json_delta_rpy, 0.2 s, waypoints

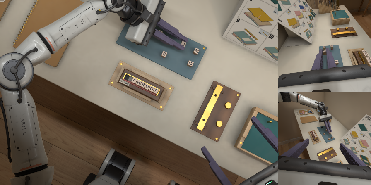R 390 -78 252, 42 69 -59, 85 -53 -1, 128. L 580 132 66, 6 -79 -62, -100 -8 0, 14. Base. Camera 306 126 1303, 8 4 -100, 46 -89 0

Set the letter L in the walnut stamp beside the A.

{"right": {"position": {"x": 0.2, "y": 0.1, "z": -0.2}}, "left": {"position": {"x": -19.0, "y": 14.9, "z": 8.0}, "rotation": {"roll": -0.1, "pitch": 0.0, "yaw": -0.5}, "grip": 0.09}}
